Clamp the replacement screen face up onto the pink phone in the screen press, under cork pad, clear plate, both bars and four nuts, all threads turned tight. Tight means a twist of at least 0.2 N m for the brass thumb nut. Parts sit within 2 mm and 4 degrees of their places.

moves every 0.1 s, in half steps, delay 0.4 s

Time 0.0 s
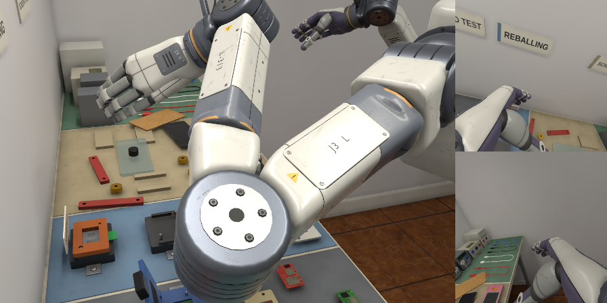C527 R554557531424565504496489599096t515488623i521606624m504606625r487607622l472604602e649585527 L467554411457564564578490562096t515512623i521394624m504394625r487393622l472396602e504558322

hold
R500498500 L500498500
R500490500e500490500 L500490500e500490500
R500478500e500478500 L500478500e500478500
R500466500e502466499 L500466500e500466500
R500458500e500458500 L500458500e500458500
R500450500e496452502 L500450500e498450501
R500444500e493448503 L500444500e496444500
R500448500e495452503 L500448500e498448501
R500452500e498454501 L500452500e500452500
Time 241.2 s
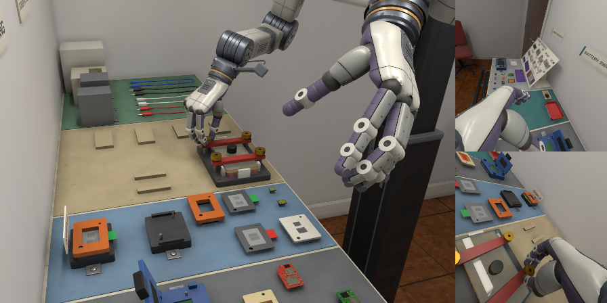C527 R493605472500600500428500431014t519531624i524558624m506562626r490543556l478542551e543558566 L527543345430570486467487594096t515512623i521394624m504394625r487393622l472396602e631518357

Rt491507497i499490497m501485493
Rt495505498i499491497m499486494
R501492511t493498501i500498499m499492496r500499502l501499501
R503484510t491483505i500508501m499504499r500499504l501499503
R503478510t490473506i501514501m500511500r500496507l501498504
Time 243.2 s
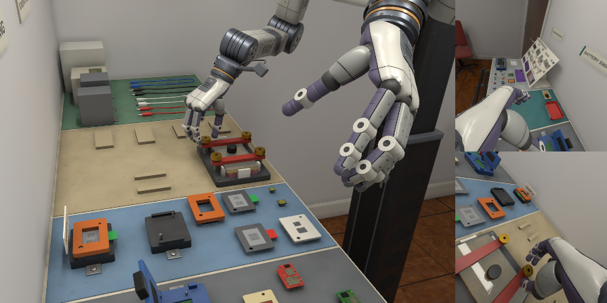C527 R493604472500600500420500439034t515522625i524571625m506571625r490540566l479539560e547560563 L527543345430570486467487594096t515512623i521394624m504394625r487393622l472396602e631518357

Rt500506500i500495500m501494500
R502500499t500512500i500489500m501488500
Rt500512500i500489500m500488500
Rt500503499i499499500m500498499
Rt501513495i499498498m499494496r500500498l500501498
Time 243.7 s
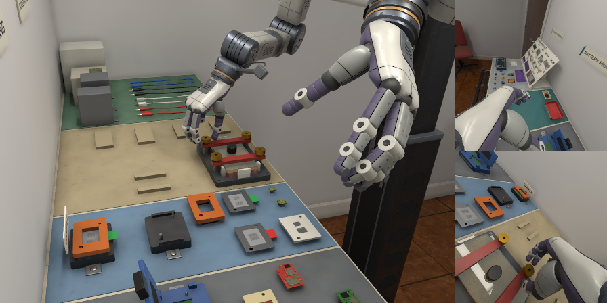C527 R493605472500600500419500441034t515522625i524571625m506571625r490540566l479539560e548561562 L527543345430570486467487594096t515512623i521394624m504394625r487393622l472396602e631518357

Rt503525490i498492496m499489494r500500497l501500497
R500500500500504500500t504531486i498487495m499485493l501500497
R497498499500528500500i498487496r500500497l501501497
R497498499500548500500t502523491i498489497m500487495r500500497l501500497
R497498499500542500500t502524491r500500497l500500498
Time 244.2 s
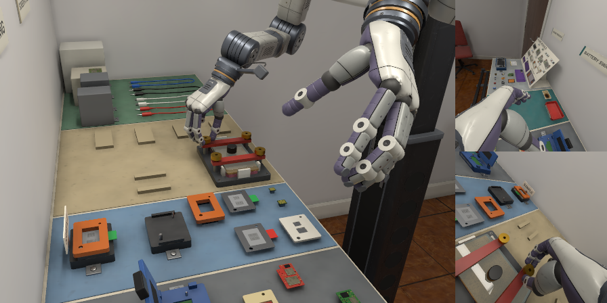C527 R493605472500600500419500441018t515531624i523563625m506564625r490540565l479539559e548561562 L527543345430570486467487594096t515512623i521394624m504394625r487393622l472396602e631518357

Rt505528489i498488496m500485494r500500497l500500498
Rt507531487i498487495m499483492l500500498
R496500502500502500500t508533485i498487495m499482491r500501497l500501498
Rl500501498
Rt509533485
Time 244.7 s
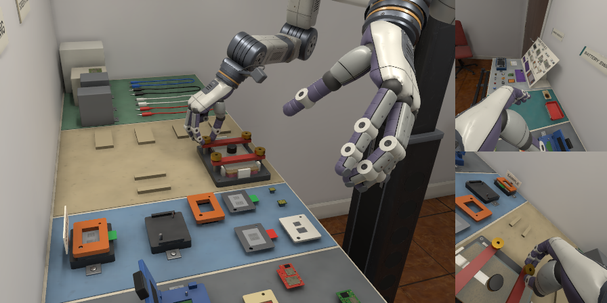C527 R493605472500600500408500462016t512532623i523562624m506564625r490540561l479539555e556564555 L527543345430570486467487594096t515512623i521394624m504394625r487393622l472396602e631518357

Rr499501499l500501499
R498498501500508500500
R498498501500522500500
R498500501500528500500t509533485r500501499l500501499
hold
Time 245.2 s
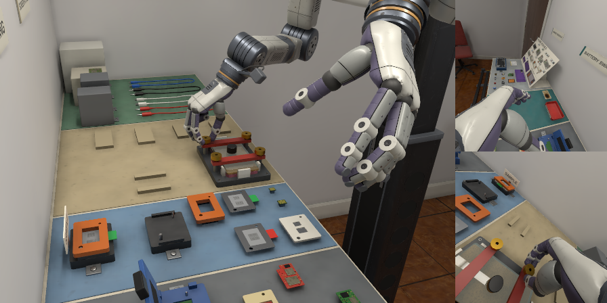C527 R493605472500600500407500463016t512532624i524561624m507563625r490541557l479541552e556564554 L527543345430570486467487594096t515512623i521394624m504394625r487393622l472396602e631518357

hold
Rt512533485r500501499
R499498503500502500500
hold
R498500501
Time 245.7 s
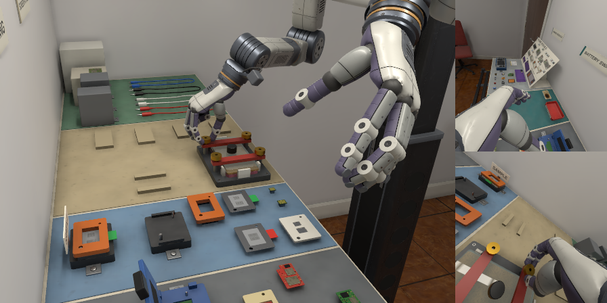C527 R493605472500600500403500475015t510532623i524561624m507564625r490542556l478542551e560565550 L527543345430570486467487594096t515512623i521394624m504394625r487393622l472396602e631518357

R498500501500504500500t513533484m498481491
R498498501500514500500e491500495
R499500503500522500500e485502492
R496500502500520500500
Rt514534484i497487495
hold
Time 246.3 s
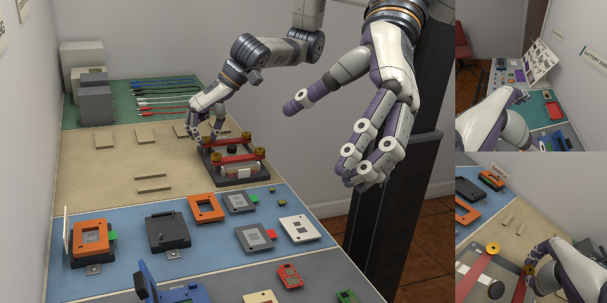C527 R493605472500600500403500476015t511532623i524561624m508564625r490543555l478542550e560565549 L527543345430570486467487594096t515512623i521394624m504394625r487393622l472396602e631518357

hold
Rt515534484
hold
hold
R500500500500500500500t516534484
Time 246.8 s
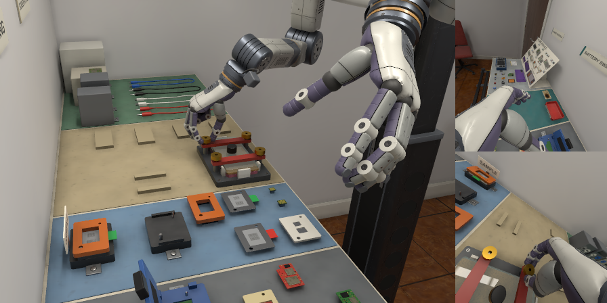C527 R493605472500600500401500486016t511532623i524561624m508564625r490543555l478542550e559565548 L527543345430570486467487594096t515512623i521394624m504394625r487393622l472396602e631519357

hold
hold
hold
Rt510522492i498492497m498488495
Rt502504499i500499499m500498499
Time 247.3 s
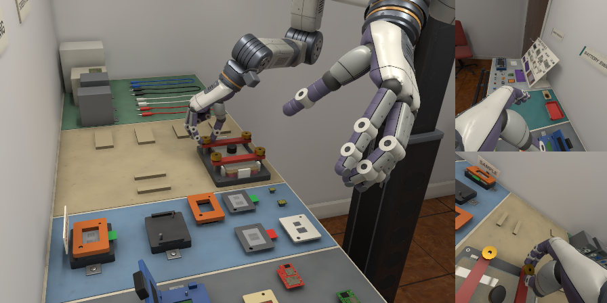C527 R493605472500600500401500486016t512532624i524561624m508564625r490543555l478542550e559565548 L527543345430570486467487594096t515512623i521394624m504394625r487393622l472396602e631519357

Rt500498500i500502500m500502500
Rt500496500i500504500m501504500
Rt501491500i500508501m500507500r500499502l500499501
Rt503491500i500510501m499507500l501497503
Rt502495500i499505501m498504500r500499505l500499504
Rm499501500r500499504l501498504
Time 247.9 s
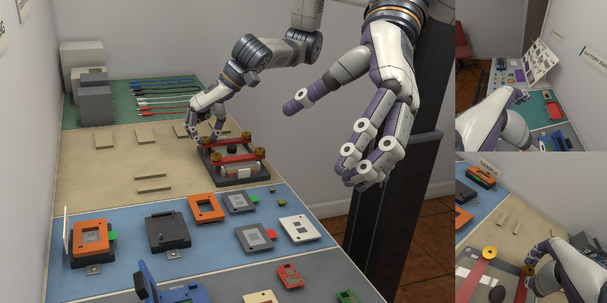C527 R493605472500600500401500486020t512529624i525563624m508565625r490543555l478542550e559565548 L527543345430570486467487594096t515512623i521394624m504394625r487393622l472396602e631519357

Rt501501500m499499500r500499507l501499505
Rr500499505
Rt501501501r500500504l500500503
Rr500500502
Rl500500501
